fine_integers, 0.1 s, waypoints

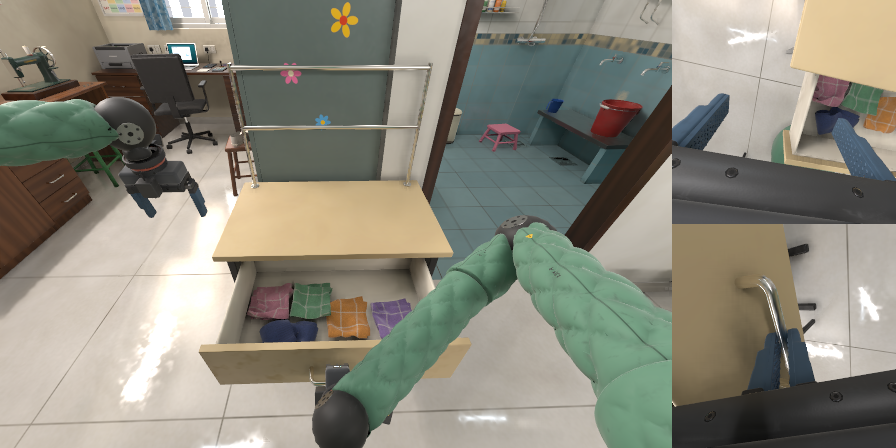R 398 0 687, 58 2 -82, -82 -3 -58, 10. L 648 370 991, 13 0 -99, 3 -100 1, 108. Base. Head 0 39. Camera 146 4 1366, 77 0 -63, 0 -100 0
39801,-7,68748,-19010,18308,-5881,984,64795,36992,99136,31293,434,2003,10751,0,0,0,16,6804

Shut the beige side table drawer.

42913,112,68731,-18939,18372,-5895,708,64833,37007,99096,31290,434,1995,10751,-4,6,0,15,6799
